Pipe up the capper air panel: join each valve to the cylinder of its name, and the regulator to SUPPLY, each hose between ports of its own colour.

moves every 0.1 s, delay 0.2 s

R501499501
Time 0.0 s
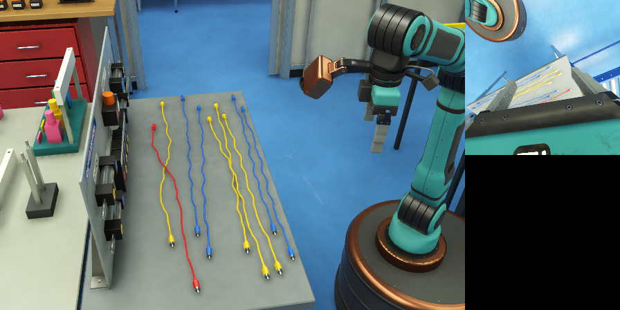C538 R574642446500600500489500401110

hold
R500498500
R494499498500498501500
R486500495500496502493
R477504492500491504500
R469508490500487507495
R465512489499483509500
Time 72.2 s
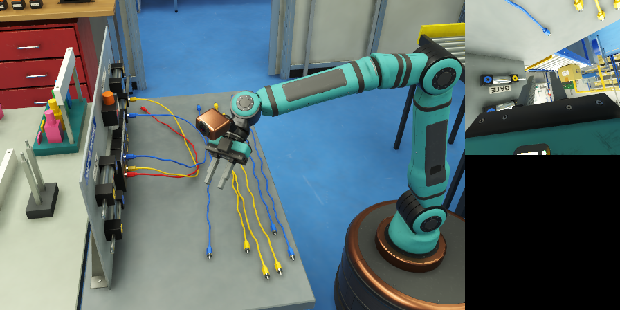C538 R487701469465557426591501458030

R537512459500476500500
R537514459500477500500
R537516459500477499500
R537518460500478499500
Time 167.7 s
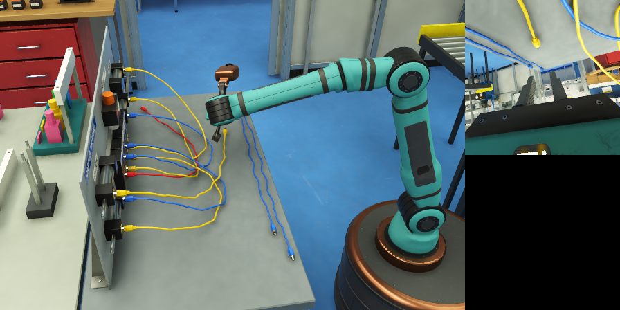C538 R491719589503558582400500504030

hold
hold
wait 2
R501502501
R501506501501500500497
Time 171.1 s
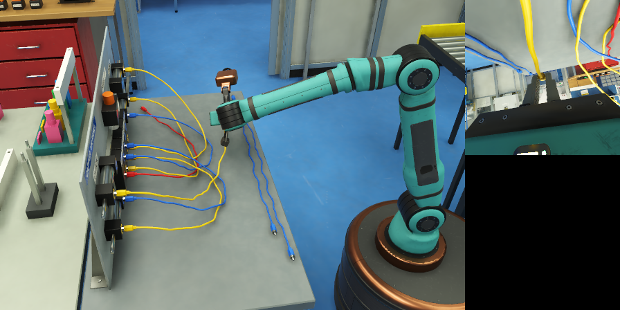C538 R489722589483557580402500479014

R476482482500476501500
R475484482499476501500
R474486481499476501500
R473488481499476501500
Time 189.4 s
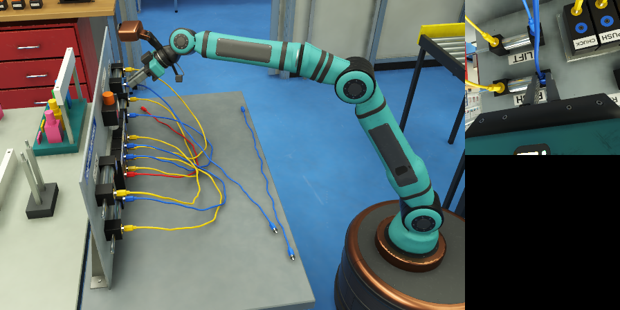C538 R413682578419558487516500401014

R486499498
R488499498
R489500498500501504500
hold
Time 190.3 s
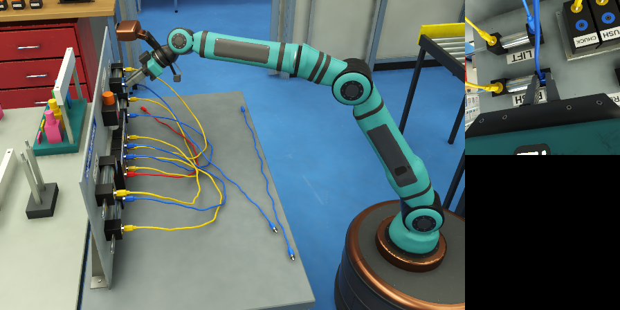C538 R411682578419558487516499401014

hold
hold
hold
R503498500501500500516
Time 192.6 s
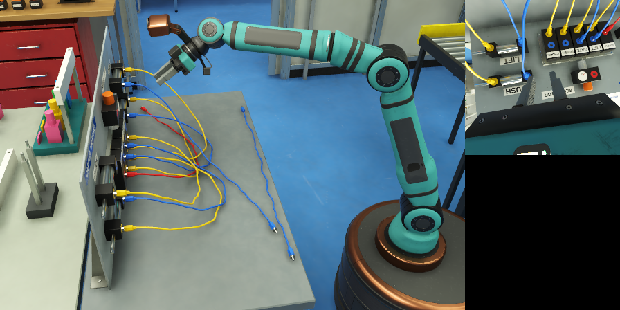C538 R439675569423557470537501407030

R548511454499475499500
R547512453500475500500
R546513452500476500500
R546514451500476500500
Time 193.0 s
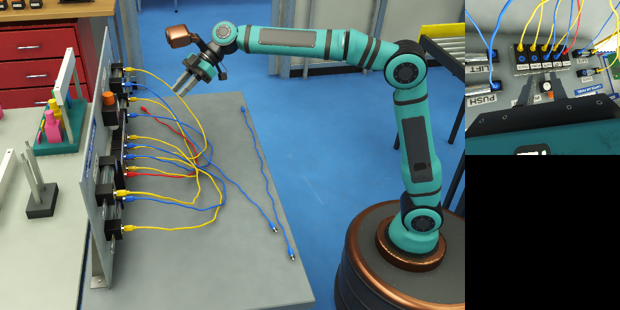C538 R456679554436557449562500422030

R545516451500476499500
R544517451500475499500
R544517452499475499500
R543518451499475499500
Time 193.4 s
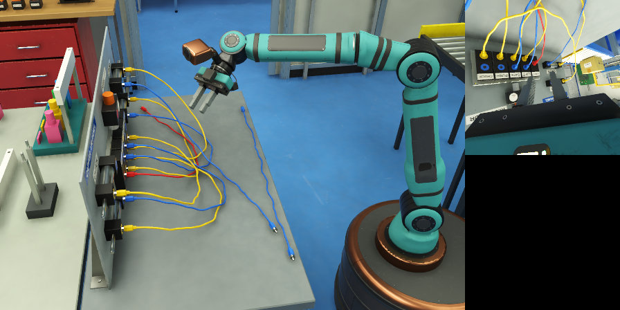C538 R472684537452557433582501443030

R543518451500475499500
R542518451500475499500
R542519451500476499500
R542521451500476499500
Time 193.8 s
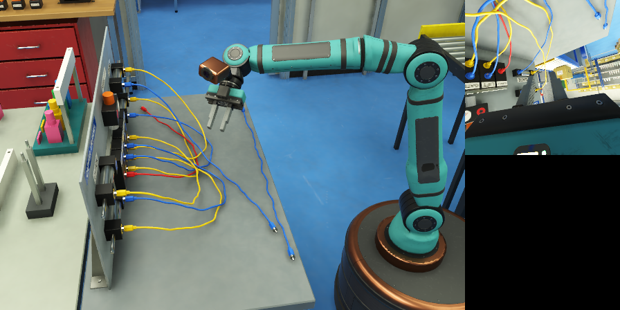C538 R488691520474557422595501469030

R542522451500476499500
R541523451500475499500
R540524451500475499500
R540526452500476499500
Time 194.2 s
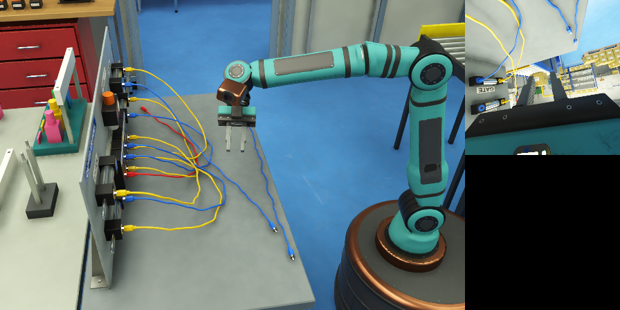C538 R502698502498557418600501498030

R539528453500478499500
R537531455500481499500
R534533459500485500500
R527532468500491500500
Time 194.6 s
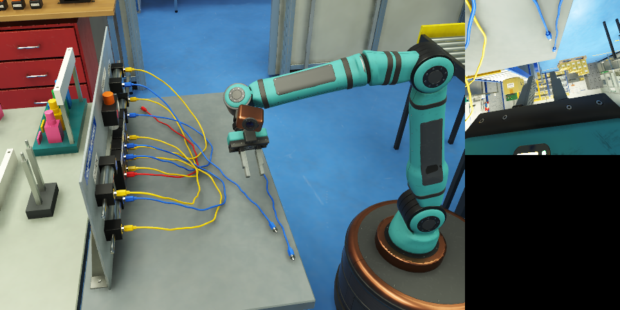C538 R516707485521557421597500526030

R520527477
R512518487
R506509495
R502502499500499500500
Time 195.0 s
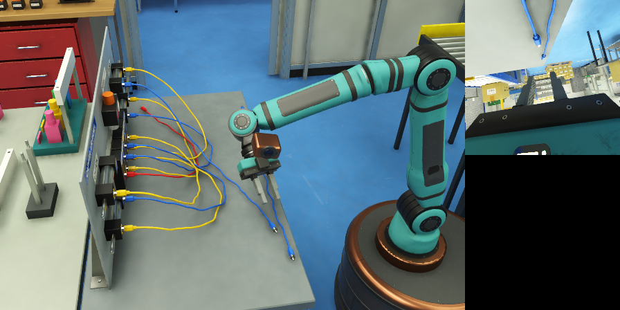C538 R526719473532557424592500539030

hold
hold
hold
hold
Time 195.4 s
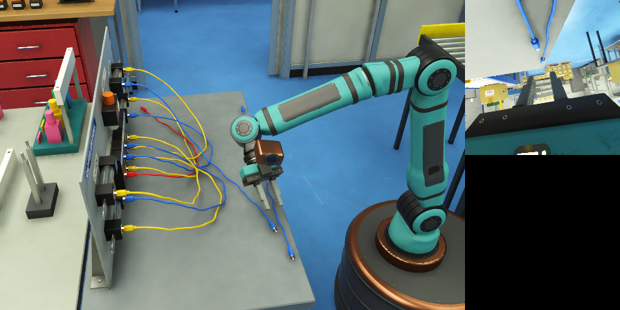C538 R527721471533557425592500540030

hold
hold
R501499502
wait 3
R501501500
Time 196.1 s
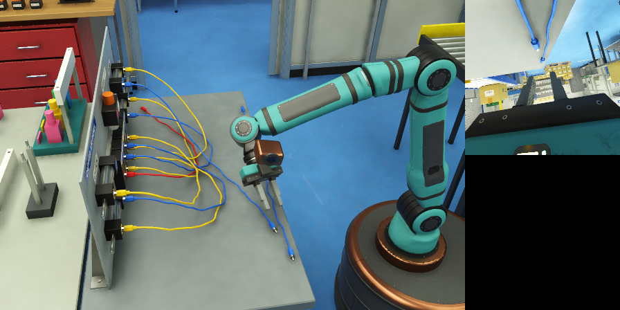C538 R527721472533557425592500540030

R501506500500501500497
R500517500
R500527500
R501532501
R501532501500501500500
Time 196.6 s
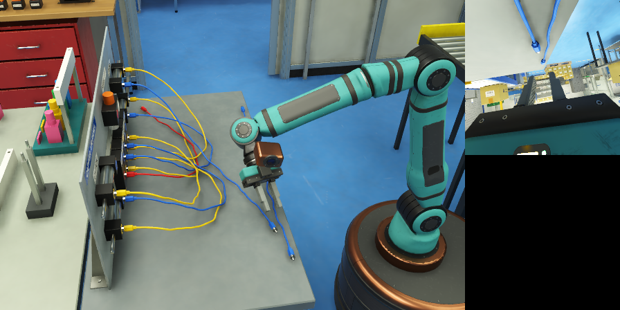C538 R527724471532557425592500539027

R501526501
R501520501
R501512501
hold
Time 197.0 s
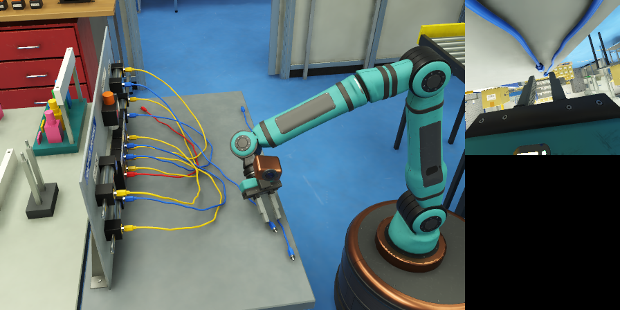C538 R527735471532557424592500538027

R501501500
hold
R501499500500500500473
hold
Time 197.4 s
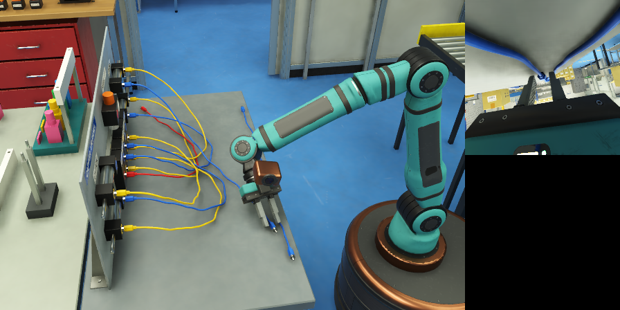C538 R527738471532557424592500538027

hold
hold
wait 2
R501498501
R501496501
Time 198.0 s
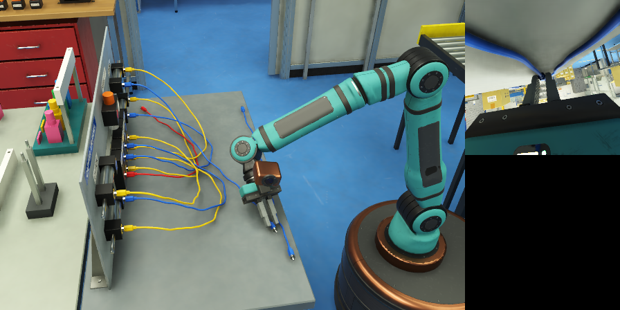C538 R527739471532557424592500538014

R501490501
R500482502500502500500
R497471504500506500500
R494463507500511500500
R488459513500516501500
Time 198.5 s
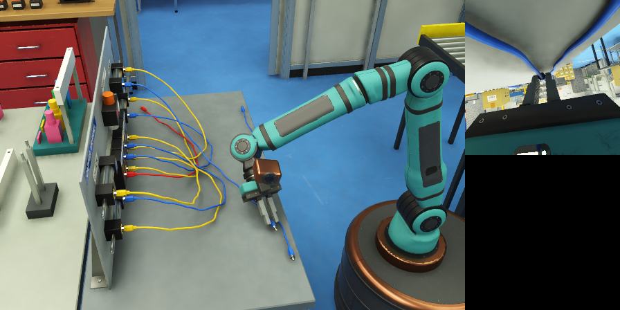C538 R527736471531557424593499538014

R482459519500520501500
R475464525500522501500
R470468528500523501500
R467473530500523500500
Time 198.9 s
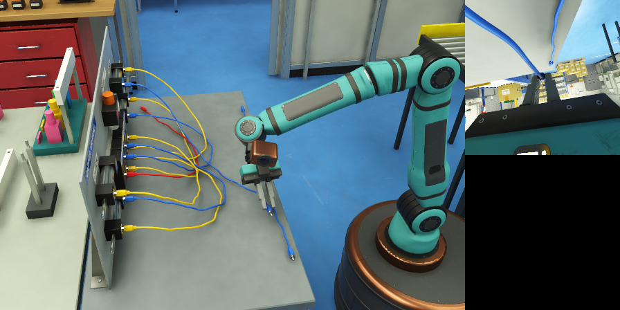C538 R523723475518557420598499521014

R466476531500523500500
R465479532500524501500
R464482533500524501500
R463484533500524501500
